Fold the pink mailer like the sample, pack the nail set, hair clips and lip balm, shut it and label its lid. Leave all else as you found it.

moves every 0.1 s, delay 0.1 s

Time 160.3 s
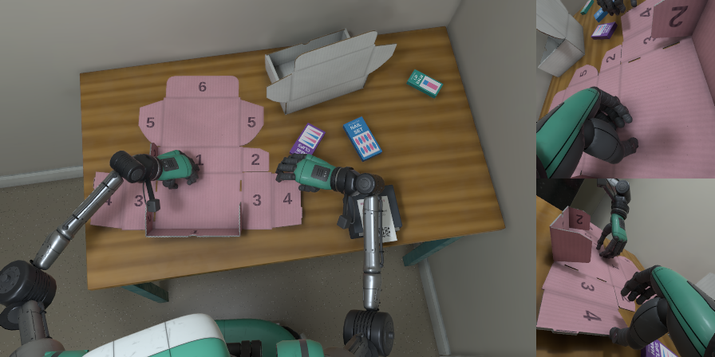C572 R515811351458589516416455530050t514511624i521577625m504577626r488577622l472579609e555796258 L444825352493600498410493458023t515472624i521435624m504434625r488434622l472431609e374773280

R484490503t507523497
R489499503t507523497
Rt507521497 Li500478503
Rt506518497
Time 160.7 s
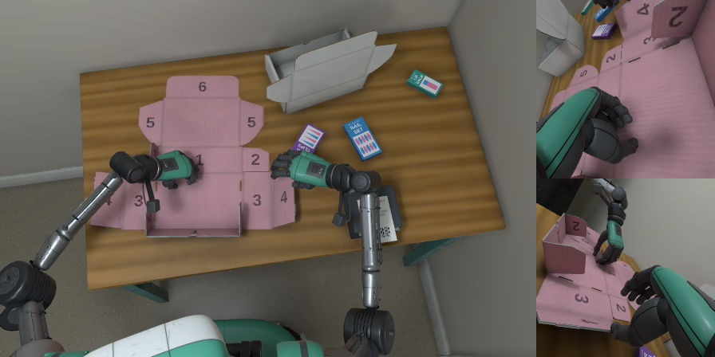C572 R512806350458589517416455530042t515520624i521577625m504577626r488577622l472579609e555796259 L444825352493600498410493458024t515472624i521434625m504433625r488434622l472431609e374773280

hold
Rt503507499 Lm500500501
R496509504t501498502
R500505504t499490504
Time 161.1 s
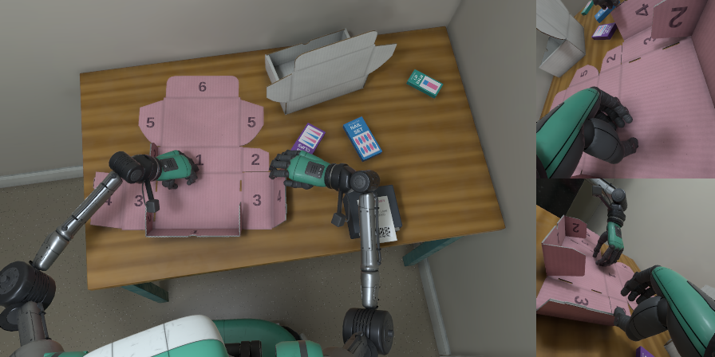C572 R511806350457589517416454530023t521539619i521577625m504577626r488577622l472579609e555796259 L444825352494600498410493458024t515472624i521434626m504433626r488434622l472431609e374774280

R503500506t497484505 Lm500501501
R495498518499503500500t497482504
R484498531499506500500t496485502
R479501537500506500500t497492500
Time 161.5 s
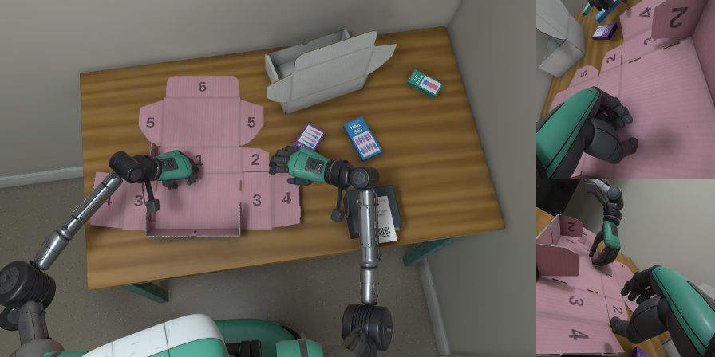C572 R510805354457589517418454533039t518522624i521577625m504577626r488577622l472579609e555796261 L444825352494600498410493458023t515472624i521435625m504434626r488434622l472431609e374774280

R480507536500505500500
R481516534
R482523530t499500500 Li500477502m500501500
R488519520
